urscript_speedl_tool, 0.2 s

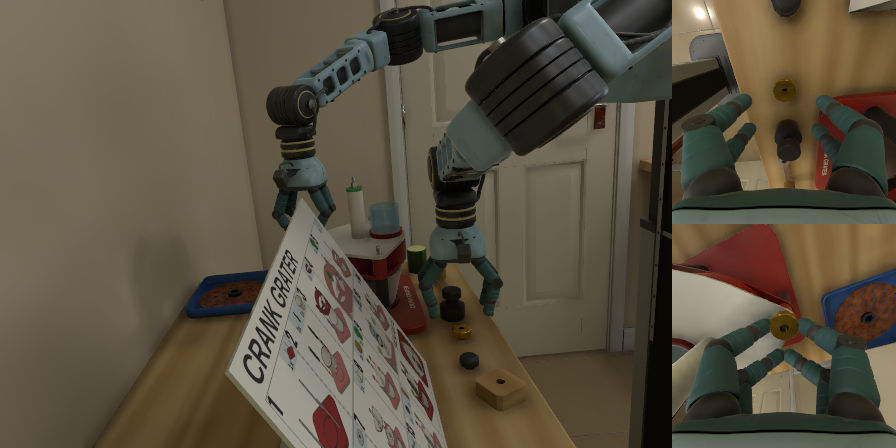R -77 259 891, 0 100 0, -94 0 33, 23, tips 18 -19 131, 19 20 131, -19 6 127, -19 -6 127. L 160 365 757, 0 100 -1, -99 0 10, 66, tips 18 41 131, 19 -41 131, -19 -41 131, -19 41 131. Base. Camera 414, -3 27 96, 99 10 0

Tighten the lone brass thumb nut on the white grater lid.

speedl(in_tool([0.010, -0.041, 0.000, 0.00, 0.00, 2.18]), a=5) # right
rq_move(236) # right
set_thumb([0.000, 0.000, 0.000]) # right
set_index([0.000, 0.000, 0.000]) # right
set_middle([0.000, 0.000, 0.000]) # right
set_ring([0.000, 0.000, 0.000]) # right
speedl(in_tool([0.000, 0.000, 0.000, 0.00, 0.00, 0.00]), a=5) # left
rq_move(103) # left
set_thumb([0.000, 0.000, 0.000]) # left
set_index([0.000, 0.000, 0.000]) # left
set_middle([0.000, 0.000, 0.000]) # left
set_ring([0.000, 0.000, 0.000]) # left
set_base([0.000, 0.000, 0.00])
